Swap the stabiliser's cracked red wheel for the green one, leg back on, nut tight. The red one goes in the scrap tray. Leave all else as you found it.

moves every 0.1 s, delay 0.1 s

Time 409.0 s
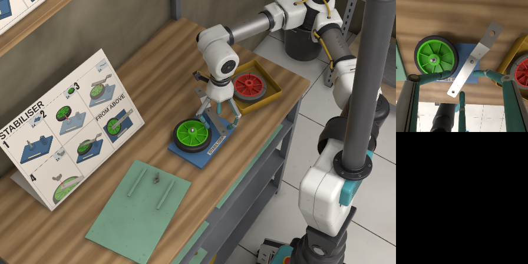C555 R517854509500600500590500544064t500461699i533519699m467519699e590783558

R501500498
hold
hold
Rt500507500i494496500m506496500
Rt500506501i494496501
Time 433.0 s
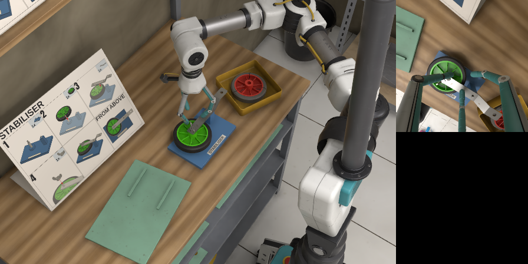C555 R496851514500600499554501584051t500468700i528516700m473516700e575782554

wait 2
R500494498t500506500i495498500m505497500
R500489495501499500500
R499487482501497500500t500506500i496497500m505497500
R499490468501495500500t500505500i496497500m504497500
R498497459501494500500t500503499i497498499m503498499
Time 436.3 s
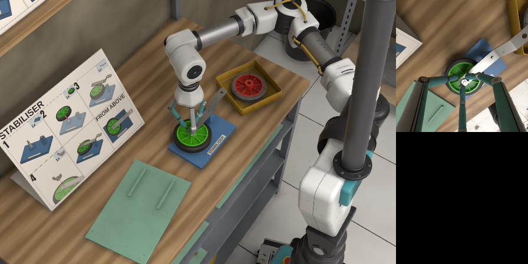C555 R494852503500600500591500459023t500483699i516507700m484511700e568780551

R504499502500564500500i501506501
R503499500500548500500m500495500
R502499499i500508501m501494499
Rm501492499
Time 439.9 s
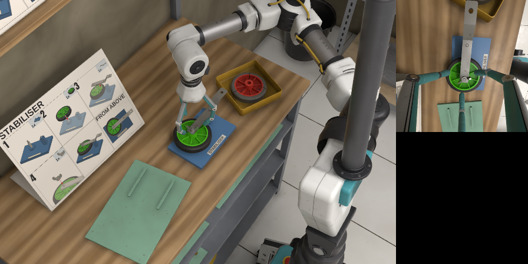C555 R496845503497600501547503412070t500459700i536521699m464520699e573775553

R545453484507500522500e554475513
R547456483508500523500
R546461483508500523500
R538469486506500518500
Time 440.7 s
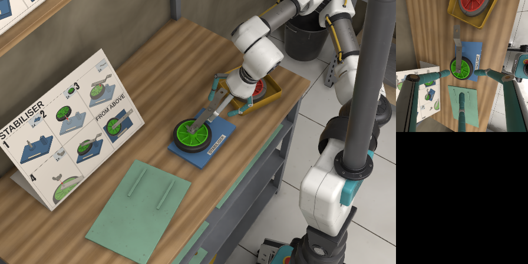C555 R515823497460591514540531414070t500459700i536521699m464520699e597765557

hold
hold
R500500498
hold
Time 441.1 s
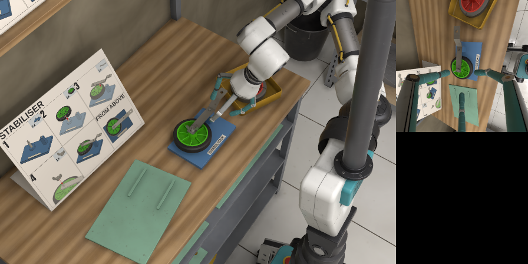C555 R516823496459590514540532414070t500459700i536521699m464520699e597765557

hold
hold
hold
hold
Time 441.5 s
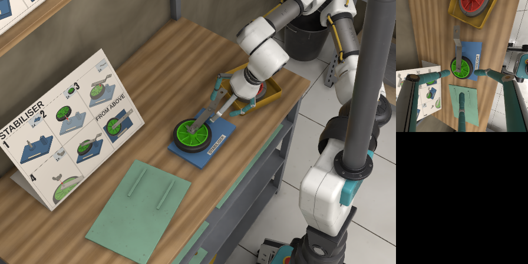C555 R516823496459590514540532414070t500459700i536521699m464520699e597765557

hold
hold
hold
hold
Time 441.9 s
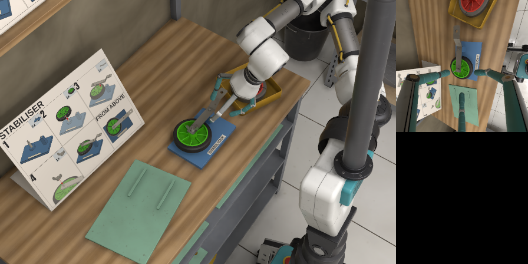C555 R516823496459590514540532414070t500459700i536521699m464520699e597765557

done
